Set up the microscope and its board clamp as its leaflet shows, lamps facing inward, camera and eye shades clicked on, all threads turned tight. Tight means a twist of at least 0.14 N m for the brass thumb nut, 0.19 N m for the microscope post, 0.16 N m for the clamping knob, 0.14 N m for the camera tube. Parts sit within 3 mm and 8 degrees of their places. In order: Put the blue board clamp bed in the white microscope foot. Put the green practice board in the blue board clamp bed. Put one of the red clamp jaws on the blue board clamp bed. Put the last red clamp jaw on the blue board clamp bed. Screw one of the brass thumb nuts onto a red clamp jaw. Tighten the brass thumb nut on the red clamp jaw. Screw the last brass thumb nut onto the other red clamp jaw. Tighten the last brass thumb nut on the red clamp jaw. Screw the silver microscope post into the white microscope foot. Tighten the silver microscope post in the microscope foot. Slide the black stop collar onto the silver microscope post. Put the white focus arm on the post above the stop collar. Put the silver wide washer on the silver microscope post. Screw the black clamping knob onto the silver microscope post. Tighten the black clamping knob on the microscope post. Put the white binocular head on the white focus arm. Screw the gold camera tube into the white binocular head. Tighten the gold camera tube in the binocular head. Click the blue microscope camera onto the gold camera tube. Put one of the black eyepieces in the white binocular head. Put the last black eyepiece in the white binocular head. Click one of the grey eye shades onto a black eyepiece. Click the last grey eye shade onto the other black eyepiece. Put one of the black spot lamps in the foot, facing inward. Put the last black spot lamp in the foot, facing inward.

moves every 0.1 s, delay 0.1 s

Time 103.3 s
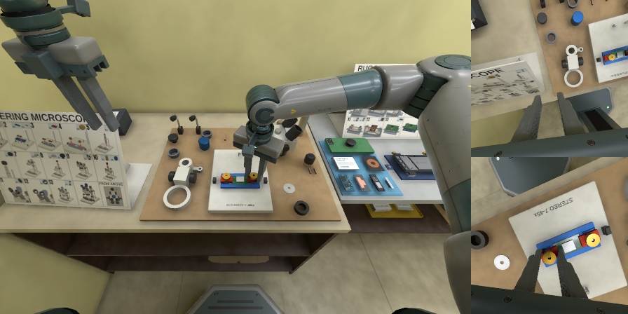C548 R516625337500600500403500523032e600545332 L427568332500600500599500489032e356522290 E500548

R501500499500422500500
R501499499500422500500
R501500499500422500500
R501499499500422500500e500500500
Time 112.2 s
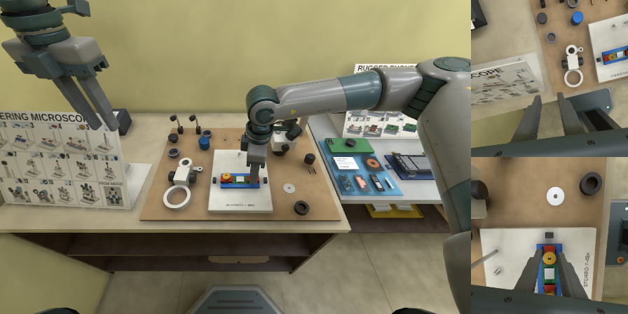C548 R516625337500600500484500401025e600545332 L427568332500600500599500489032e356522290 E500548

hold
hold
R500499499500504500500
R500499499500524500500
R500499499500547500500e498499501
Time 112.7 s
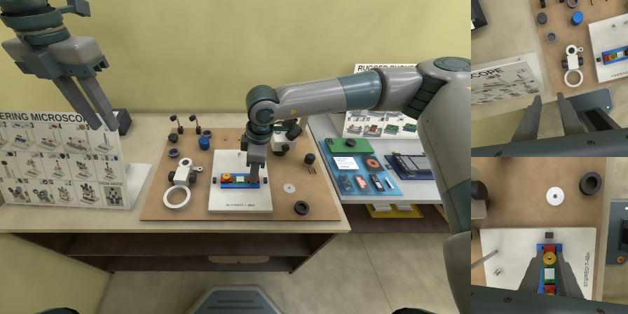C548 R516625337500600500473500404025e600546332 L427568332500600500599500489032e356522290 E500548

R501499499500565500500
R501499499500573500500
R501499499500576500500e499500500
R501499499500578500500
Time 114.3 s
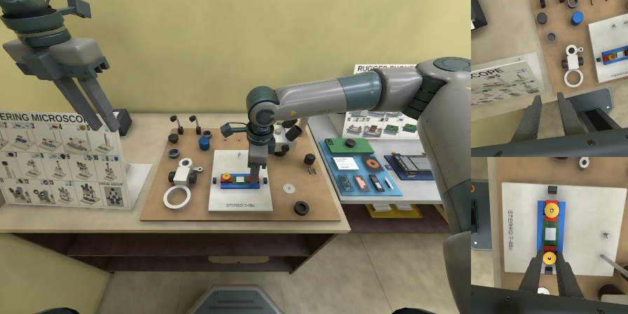C548 R516626337500600500531500595025e600546331 L427569332500600500599500489032e356523290 E500548

R501499499500579500500
R501499499500579500500
R501499499500578500500
R501499499500578500500e500498500
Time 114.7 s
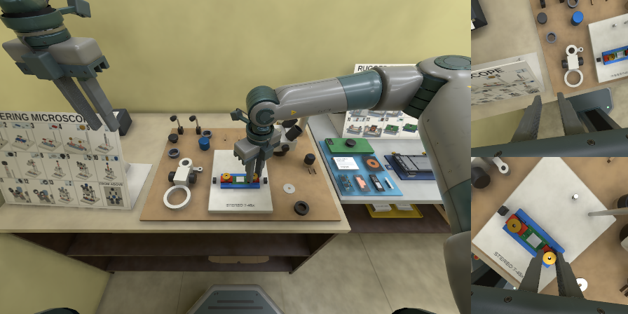C548 R516626337500600500592500539025e600545331 L427569332500600500599500489032e356523290 E500548

R501499499500578500500
R501499499500578500500
R501499499500578500500
R501499499500578500500
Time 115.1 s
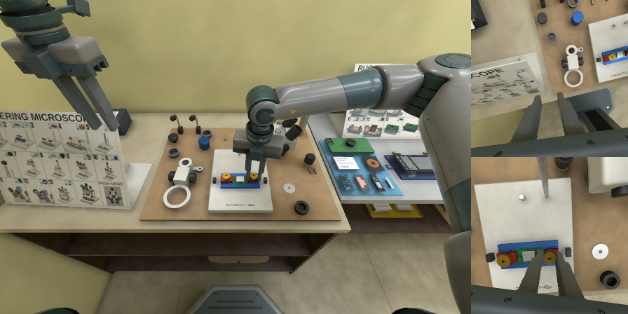C548 R516626337500600500586500449025e600544331 L427568332500600500599500489032e356522290 E500548

R501499499500578500500e500498500
R501499499500575500500
R501499499500555500500
R501499499500532500500
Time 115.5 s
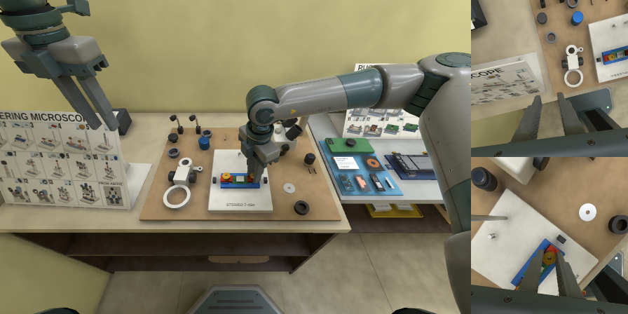C548 R516625337500600500529500404025e600543331 L427568332500600500599500489032e356522290 E500548

hold
hold
hold
hold
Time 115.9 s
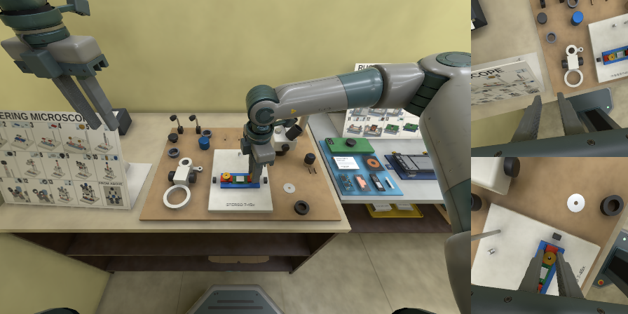C548 R516625337500600500523500403025e599543331 L427568332500600500599500489032e356522290 E500548

R500499499500500500510
R500499499500496500507
R500499499500478500500
R501499499500457500500
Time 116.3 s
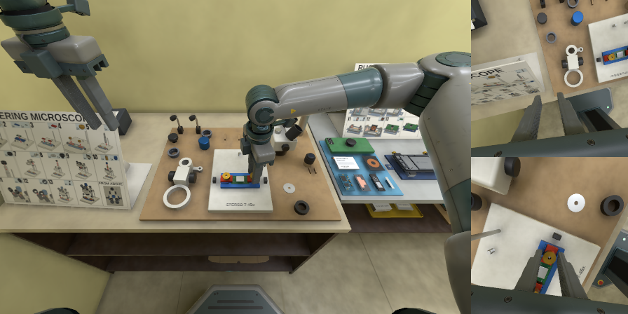C548 R516625338500600500528500404032e599543332 L427568332500600500599500489032e356522290 E500548

R501499499500440500500
R501499499500431500500e502500500
R501499499500428500500
R501499499500427500500
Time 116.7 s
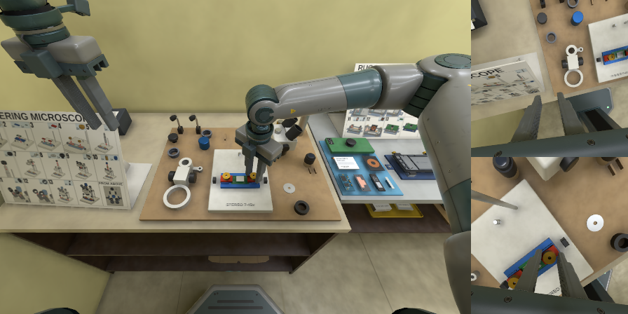C548 R516625337500600500582500443032e599544332 L427568332500600500599500489032e356522290 E500548

R501499499500427500500
R501499499500428500500e501501500
R501500499500428501500
R501500499500427501500
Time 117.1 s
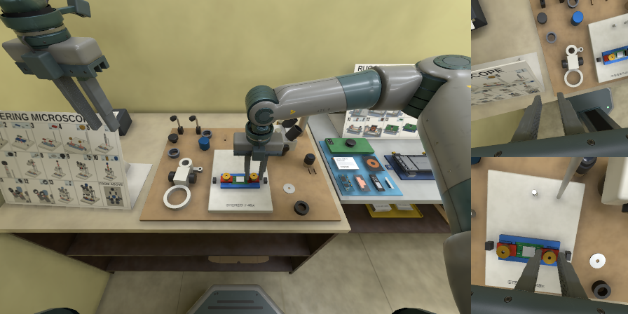C548 R516626337500600500596500527032e599545332 L427569332500600500599500489032e356523290 E500548

R501500499500427500500e501500500
R501499499500427500500
R500499499500427500500
R500499499500427500500
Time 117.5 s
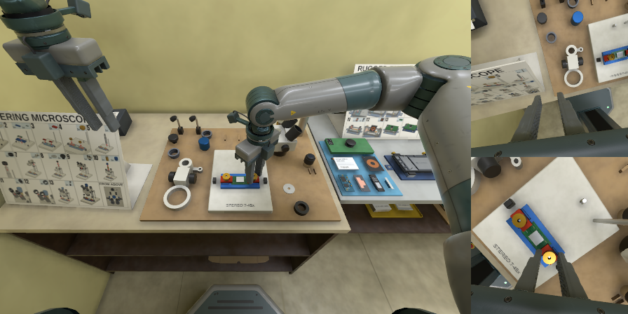C548 R516626337500600500549500587032e600545332 L427569332500600500599500489032e356523290 E500548

R500499499500427500500
R501499499500427500500e500499500
R501499499500427500500
R501499499500427500500
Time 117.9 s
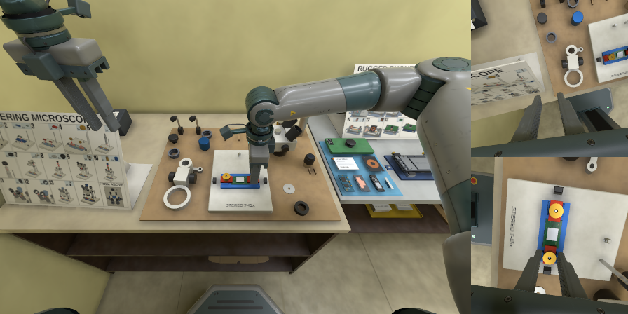C548 R516626337500600500482500598032e600545332 L427569332500600500599500489032e356523290 E500548

R501499499500427500500
R501499499500427500500
R501499499500428500500e500500500
R501499499500428500500
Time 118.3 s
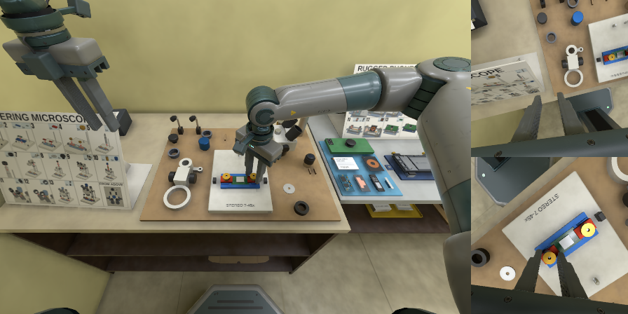C548 R516626337500600500413500549032e600546331 L427569332500600500599500489032e356523290 E500548

R501499499500427500500
R501500499500427500500
R501500499500427500500e500502500
R501499500500431500500
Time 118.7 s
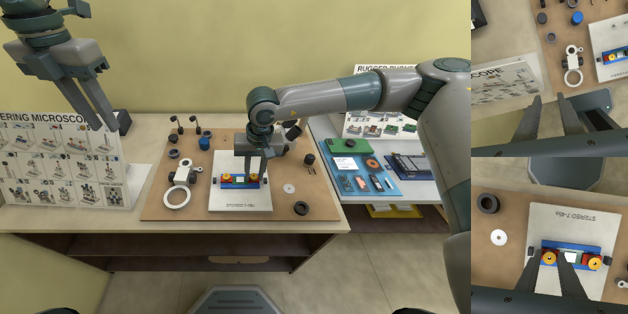C548 R516626337500600500404500473032e600546331 L427569332500600500599500489032e356523290 E500548

R501499500500449500500
R500499499500470500500
hold
hold
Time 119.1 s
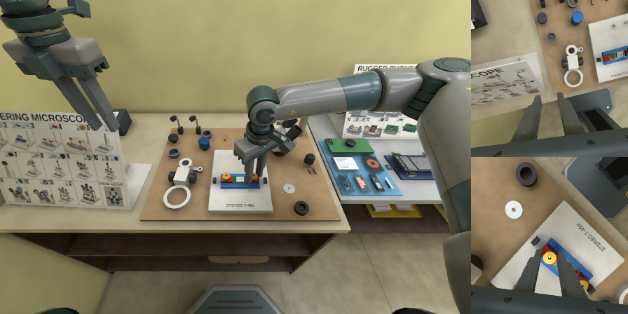C548 R516626337500600500419500442032e600546332 L427569332500600500599500489032e356523290 E500548

R501499499
hold
R501499499500500500480
hold
hold
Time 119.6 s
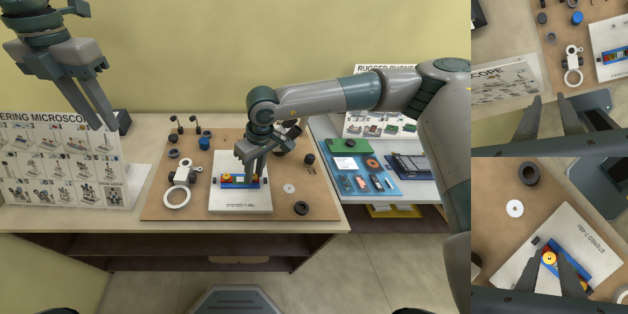C548 R516626337500600500419500441024e600546332 L427569332500600500599500489032e356523290 E500548

hold
R501499499501504500500
R501499499501523500500
R501499499500545500500e500498500
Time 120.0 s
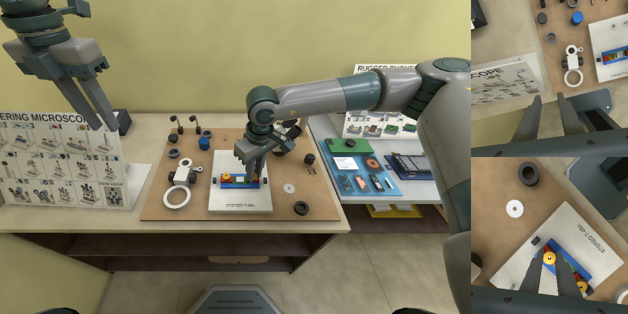C548 R516626337500600500416500446024e600546331 L427569332500600500599500489032e356523290 E500548

R501499499500563500500
R501499499500572500500
R501499499500575500500
R501499499500576500500e500499500
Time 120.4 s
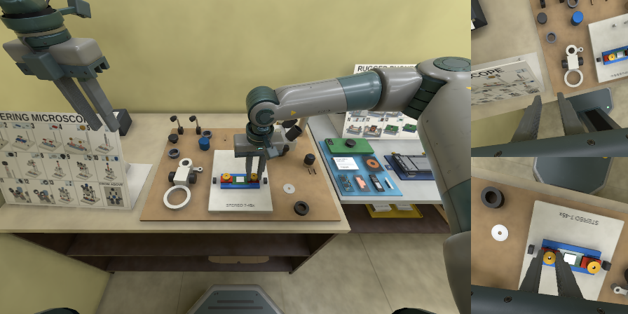C548 R516626337500600500401500513024e600546331 L427569332500600500599500489032e356523290 E500548

R501499499500577500500
R501499499500577500500
R501499499500577500500
R501499499500576500500
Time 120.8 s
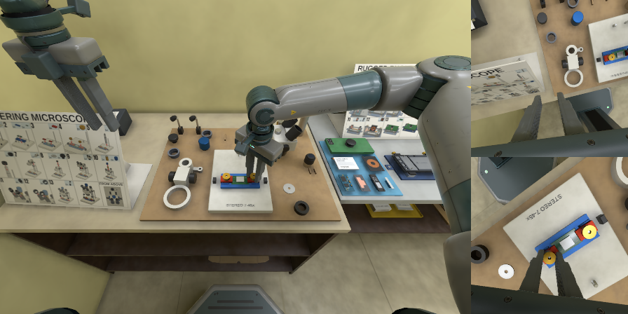C548 R516626337500600500443500582024e600545331 L427569332500600500599500489032e356523290 E500548

R501499499500576500500e500498500
R501499499500576500500
R501499499500577500500
R501499499500577500500
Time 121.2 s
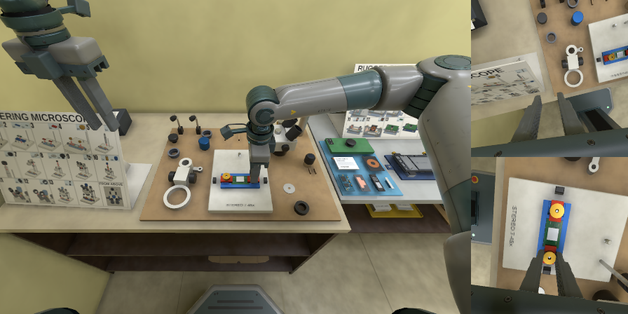C548 R516626337500600500521500598024e600545331 L427568332500600500599500489032e356522290 E500548

R501499499500577500500
R501499499500577500500e500499500
R501499499500577500500
R501499499500576500500
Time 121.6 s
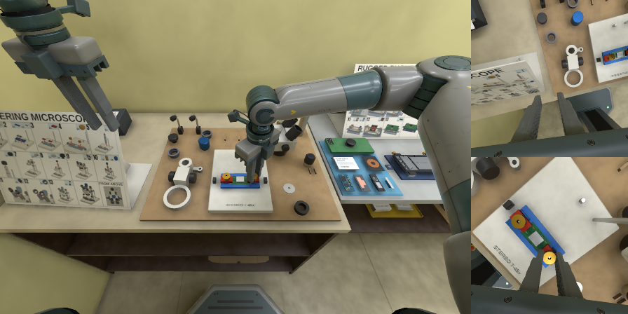C548 R516626337500600500586500551024e600544331 L427568332500600500599500489032e356522290 E500548

R501499499500576500500
R501499499500574500500
R501499499500562500500
R501499499500548500500e500499500
